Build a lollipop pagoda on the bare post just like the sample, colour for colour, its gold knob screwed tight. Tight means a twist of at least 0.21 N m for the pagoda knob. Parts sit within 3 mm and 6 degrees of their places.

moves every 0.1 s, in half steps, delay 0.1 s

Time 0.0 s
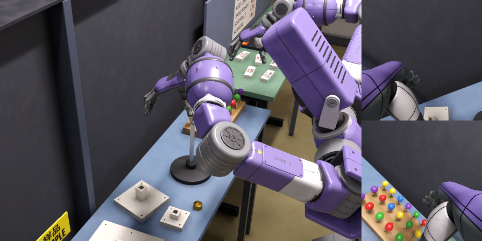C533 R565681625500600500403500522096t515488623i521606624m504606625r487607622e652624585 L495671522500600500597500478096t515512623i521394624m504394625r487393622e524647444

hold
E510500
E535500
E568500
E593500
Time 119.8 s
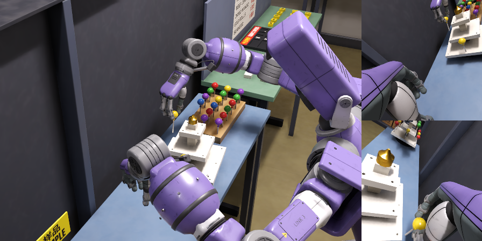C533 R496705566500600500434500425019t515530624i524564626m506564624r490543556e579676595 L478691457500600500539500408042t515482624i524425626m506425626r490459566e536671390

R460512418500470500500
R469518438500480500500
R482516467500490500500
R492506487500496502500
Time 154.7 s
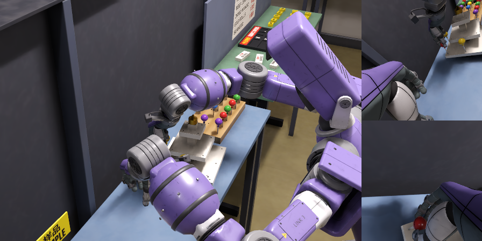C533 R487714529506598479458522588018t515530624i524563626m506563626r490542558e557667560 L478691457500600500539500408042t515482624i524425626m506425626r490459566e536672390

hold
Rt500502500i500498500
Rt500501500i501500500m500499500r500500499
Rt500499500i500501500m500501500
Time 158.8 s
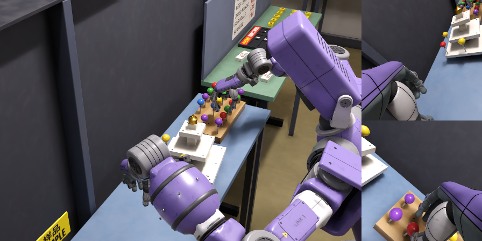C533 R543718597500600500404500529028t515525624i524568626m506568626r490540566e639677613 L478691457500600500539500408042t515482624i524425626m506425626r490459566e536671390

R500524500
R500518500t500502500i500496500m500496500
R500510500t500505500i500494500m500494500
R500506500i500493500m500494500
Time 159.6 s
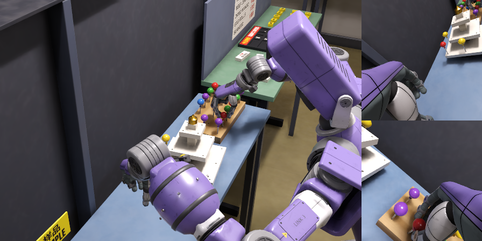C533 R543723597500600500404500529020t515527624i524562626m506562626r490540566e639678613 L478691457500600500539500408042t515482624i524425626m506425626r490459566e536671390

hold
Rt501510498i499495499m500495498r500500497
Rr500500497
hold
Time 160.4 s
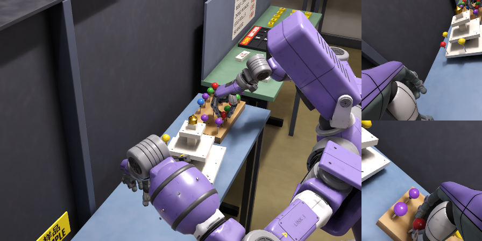C533 R543719597500600500404500529019t515529624i524562626m506562626r490541559e639677613 L478691458500600500539500408042t515482624i524425626m506425626r490459566e536671390

R505426457500488500500
R508442426500482500500i499495499r500501498
R508466405500480500500e472480503
R507484395500478498500e462482502
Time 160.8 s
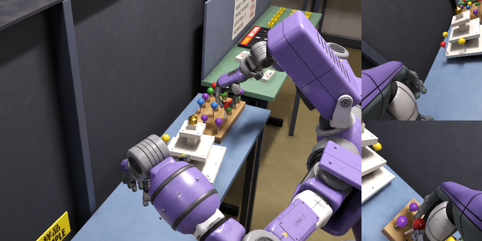C533 R545707586500600500402500520018t515528625i524561626m506562625r490542557e635673613 L478691457500600500539500408042t515482624i524425626m506425626r490459566e536671390

R500490391498476498500e449484501
R491492390498474500500e439482496
R485490391500474500500e424482495
R480490396500474500500e415484488
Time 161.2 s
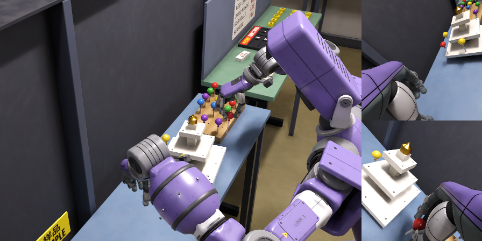C533 R544704564500600500400500502018t515528625i524561626m506562625r490542556e622669613 L478691457500600500539500408042t515482624i524425626m506425626r490459566e536671390

R474488395498472500500e407484479
R466488398498472500500e404482472
R462490397498474500500e400480462
R457496400500476500500
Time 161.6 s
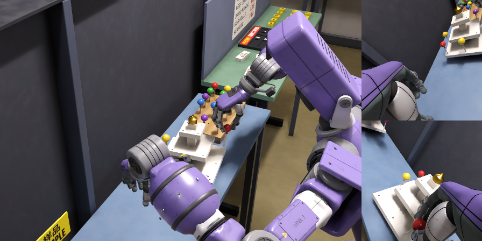C533 R538702542500600500401500483018t515528625i524561626m506562625r490542556e602665607 L478691457500600500539500408042t515482624i524425626m506425626r490459566e536672390

R455504402500476500500
R451512403498476500500
R450520407498480500500
R455524425498486502500e434506448
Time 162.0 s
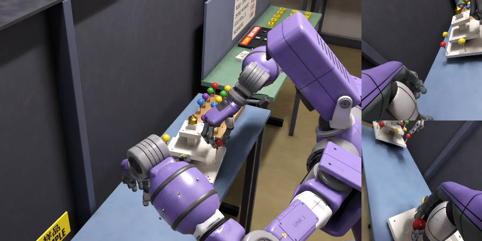C533 R529703522501600500406501467018t515528625i524561626m506562625r490542556e582666596 L478691457500600500539500408042t515482624i524425626m506425626r490459566e536672390

R464524441500488502500
R479516469
R492506489
hold
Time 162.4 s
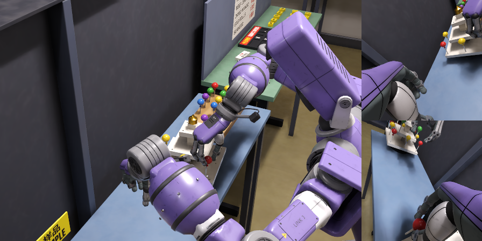C533 R522707511501600500408501460018t515528625i524561626m506562625r490542556e575666590 L478691457500600500539500408042t515482624i524425626m506425626r490459566e536672390

hold
R505494505498500500500
R512490510
R517492517
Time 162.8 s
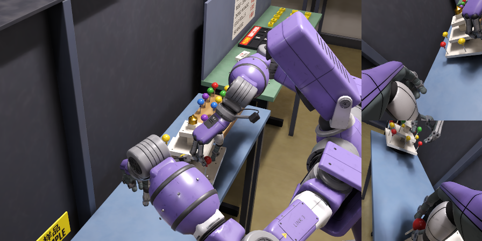C533 R523706512500600499408500460018t515528625i524561626m506562625r490542556e577666591 L478691457500600500539500408042t515482624i524425626m506425626r490459566e536672390

R519500519
R515512514
R510520510
R507518507
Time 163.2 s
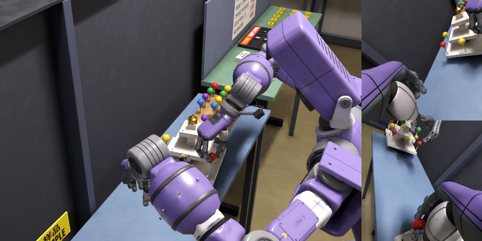C533 R526707515500600499408500460018t515528625i524561626m506562625r490542556e580668595 L478691457500600500539500408042t515482624i524425626m506425626r490459566e536672390

R505510505
R503508504t500510497m500497499r500501500
R500508502
R500510500
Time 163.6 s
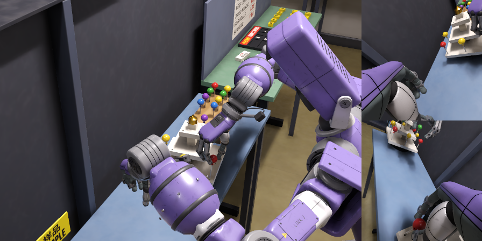C533 R527710516500600499408500460018t515529624i524561626m506562625r490543556e581669595 L478691457500600500539500408042t515482624i524425626m506425626r490459566e536672390

R500508500
R500506500
hold
hold
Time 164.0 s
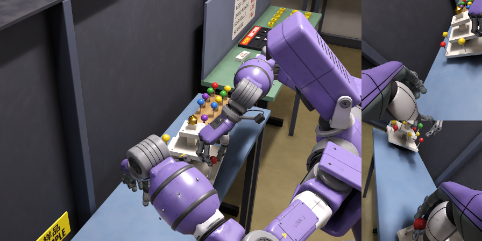C533 R527711516500600499408500460018t515529624i524561626m506562626r490543556e581670595 L478691457500600500539500408042t515482624i524425626m506425626r490459566e536672390

R497482496
R495466493
R491470485
R487488482
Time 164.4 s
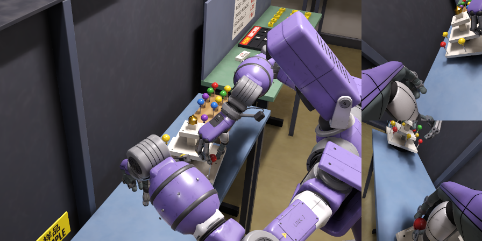C533 R527707515500600499408500460018t515529624i524561626m506562626r490543556e579667594 L478691457500600500539500408042t515482624i524425626m506425626r490459566e536672390

R484502480e483490483
R487508482e485492484
R492506489e490500490
hold
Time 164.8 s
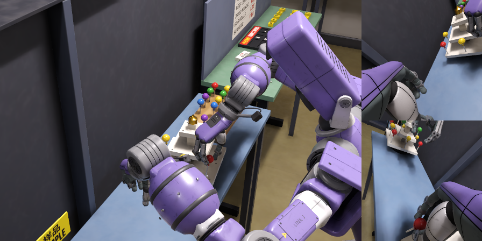C533 R524707511500600499408500460018t515529624i524561626m506562626r490543556e576666591 L478691457500600500539500408042t515482624i524425626m506425626r490459566e536671390

hold
hold
R505494507
R513488514
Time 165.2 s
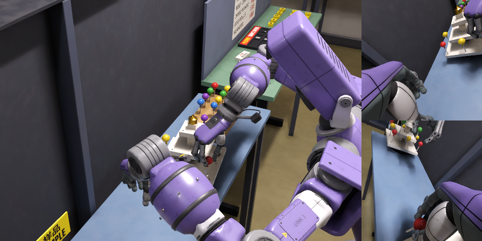C533 R524707511500600499408500460018t515529624i524561626m506562626r490543556e577666591 L478691457500600500539500408042t515482624i524425626m506425626r490459566e536671390

R517490519
R518500521
R513514518
R508522513
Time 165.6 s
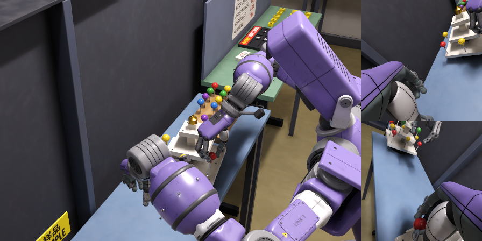C533 R527706515500600499408500460018t515529624i524561626m506562626r490543556e580667595 L478691457500600500539500408042t515482624i524425626m506425626r490459566e536671390

R506520509
R505512505
R505508503
R502508502
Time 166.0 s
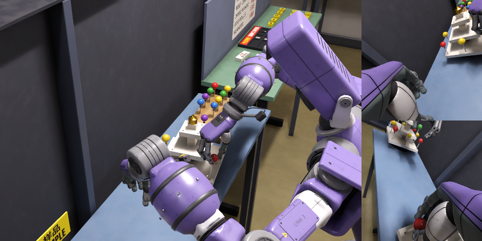C533 R528709517500600499408500460018t515529624i524561626m506562626r490543556e582669596 L478691457500600500539500408042t515482624i524425626m506425626r490459566e536671390

R500508500
R500508500
R500506500
hold
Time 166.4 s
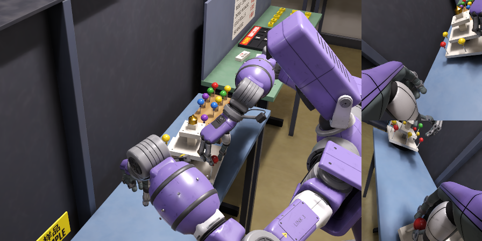C533 R528711517500600499408500460018t515529624i524561626m506562626r490543556e582670596 L478691457500600500539500408042t515482624i524425626m506425626r490459566e536671390

Rt502509498m500496498
hold
R498500500502500498500
R487504494506500487500
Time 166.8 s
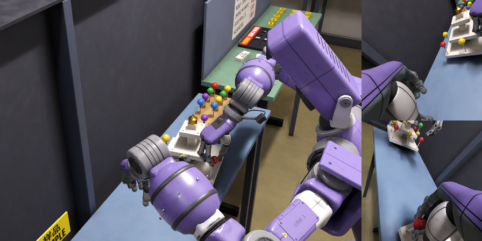C533 R528711517500600499408500460018t516529624i524561626m506562625r490543556e582670596 L478691457500600500539500408042t515482624i524425626m506425626r490459566e536671390

R476508490508500478500
R480506491505500483500
hold
hold
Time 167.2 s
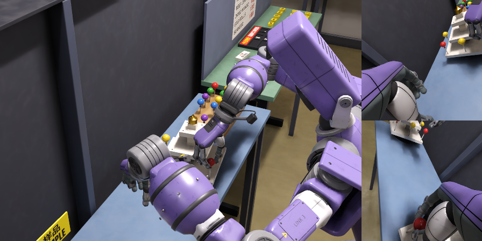C533 R525713516512599503409512461018t516529624i524561626m506562625r490543556e576668591 L478691457500600500539500408042t515482624i524425626m506425626r490459566e536671390

R500500500500500502500
hold
hold
R498504500t500508498m500497499
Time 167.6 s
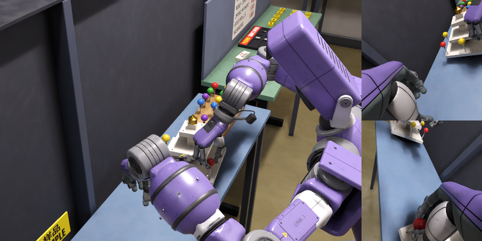C533 R525713516511599504409512461018t516529624i524561626m506562625r490543556e576668591 L478691457500600500539500408042t515482624i524425626m506425626r490459566e536671390

R498508500t500507498i500496498
Rt500506499r500499501
Rt500505499i499497499m500497499
Rr500499502
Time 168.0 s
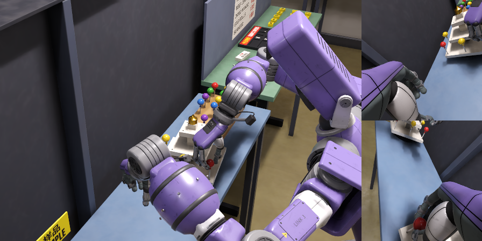C533 R525714516511599504409512461018t515529624i525561625m506562625r490543556e576669591 L478691457500600500539500408042t515482624i524425626m506425626r490459566e536671390

hold
Rm500498500r500500502
hold
Rr500499501
Rr500499501
hold
R500502500
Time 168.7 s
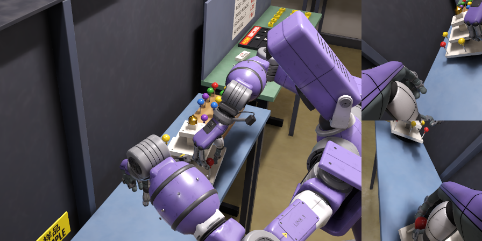C533 R525714516511599504409511461016t515530624i524560625m506561626r490541560e576669591 L478691457500600500539500408042t515482624i524425626m506425626r490459566e536671390

R500504500
R500506500
R500506500
hold
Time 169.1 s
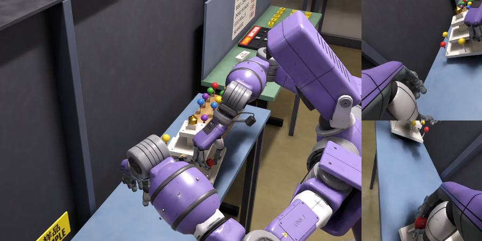C533 R525714516511599504409511461016t515530624i524560625m506561626r490541560e576670591 L478691457500600500539500408042t515482624i524425626m506425626r490459566e536671390

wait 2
Rt500502500i500499500m500499500
Rt500501500i500499500m500499500
Rt500499500i500501500m500501500
Rt500498500i500502500m500502500
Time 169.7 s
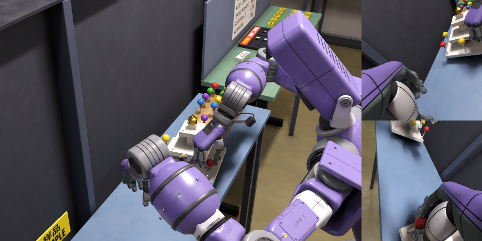C533 R525715516511599504409511461017t515529624i524561626m506561626r490541560e576670592 L478691457500600500539500408042t515482624i524425626m506425626r490459566e536671390

Rt500498500i500503500m500503500
Rt500497500i500503500m500503500
Rt500495500i500507500m500507500r500499502
Rt500496500r500499504
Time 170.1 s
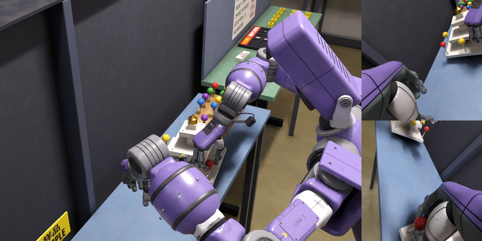C533 R525715516511599504409511461025t515526624i524565626m506566626r490541560e576670592 L478691457500600500539500408042t515482624i524425626m506425626r490459566e536671390

Rt500498500i500505500r500499505
Rr500500504
R500484500m500500499
R502454502e504466497
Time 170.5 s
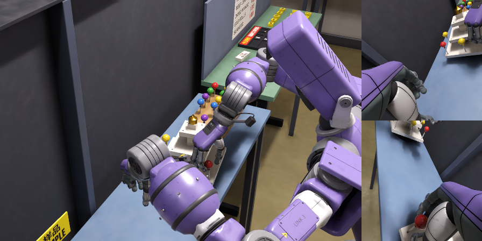C533 R525714516511599504409511461031t515524624i524570626m506570626r490540565e576669591 L478691457500600500539500408042t515482624i524425626m506425626r490459566e536671390

R510430521500502500500
R521422549500506500500
R529434576500508502500
R534452592500508502500
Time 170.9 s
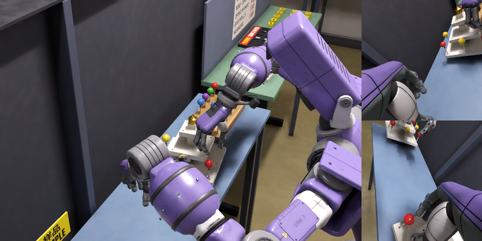C533 R529699525510599503407510464031t515524624i524570626m506570625r490540565e584662597 L478691457500600500539500408042t515482624i524425626m506425626r490459566e536671390

R536466601500508502500t500502500i500498500
R537476607500508502500t500504499i500497499m500499499r500500498e592506549
R534484606500508502500t500501500i500499500m500499500r500500501e595510545
R531488608500510500500r500500501e594516539
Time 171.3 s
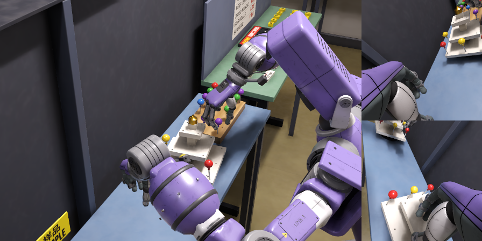C533 R536694546508600502405508469027t515526624i524567625m506569624r490540565e603664607 L478691457500600500539500408042t515482624i524425626m506425626r490459566e536671390

R525494611500510500500e586522530
R519500612500510502500e581518521
R515502611500512502500
R509504612500512502500
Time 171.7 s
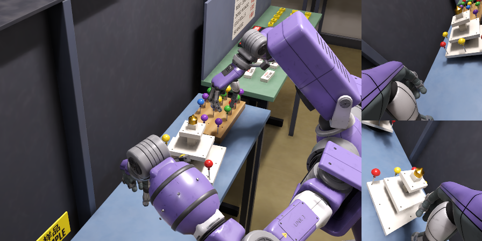C533 R540693570507600501403507477029t515525624i524569626m506569625r490540566e621668612 L478691457500600500539500408042t515482624i524425626m506425626r490459566e536671390

R505508613500512502500
R501510613501510504500
R499510616501512504500
R497508616500512502500
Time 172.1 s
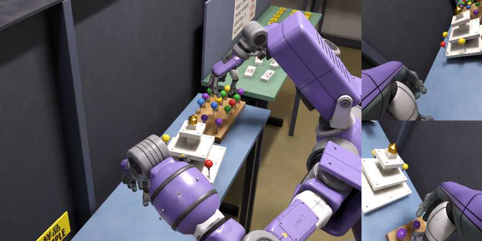C533 R541695593505600500401505484029t515525624i524569626m506569625r490540566e630672613 L478691457500600500539500408042t515482624i524425626m506425626r490459566e536671390

R497508614500512502500
R497508612501510504500e511500502
R497512614503510504500
R497512616503510504500
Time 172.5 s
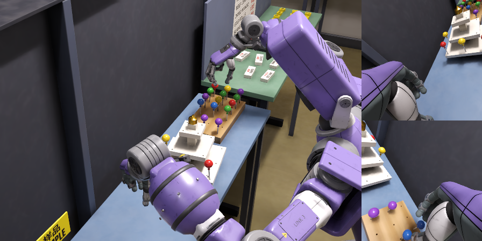C533 R540696617503600500400503492029t515525624i524569626m506569625r490540566e632673614 L478690457500600500539500408042t515482624i524425626m506425626r490459566e536671390

R497518612500510502500
R496524610500510502500
R498534606502510502500
R499548600502508502500
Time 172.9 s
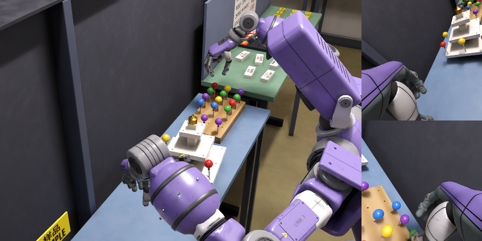C533 R540702640501600499400501499029t515525624i524569626m506569625r490540566e627674614 L478691457500600500539500408042t515482624i524425626m506425626r490459566e536671390

R497558580500508502500
R497570553500506502500e487516498
R497558529502504502500
R498530511
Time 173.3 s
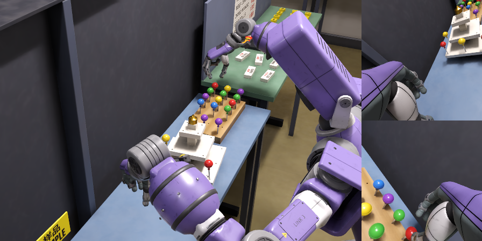C533 R540714653500600499400500503029t515525624i524569626m506569625r490540566e623677613 L478691457500600500539500408042t515482624i524425626m506425626r490459566e536671390

R498506500
hold
hold
R500510500
